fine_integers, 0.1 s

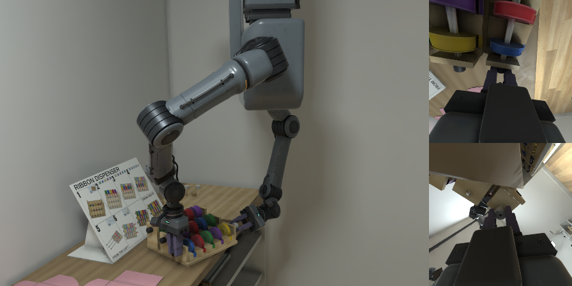R 108 -82 51, 72 70 0, -45 46 -77, 24. L 322 123 55, -1 -1 -100, -70 72 0, 19. Base. Camera 205 1434 677, -2 -98 -20, -100 2 -3
10787,-8192,5144,-11538,10675,-840,2370,32247,12349,5528,11770,-29045,60,1888,0,0,0

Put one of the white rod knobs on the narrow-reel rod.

11163,-7763,5175,-11542,10678,-840,0,32236,12318,5563,11764,-29030,70,0,6,-1,3
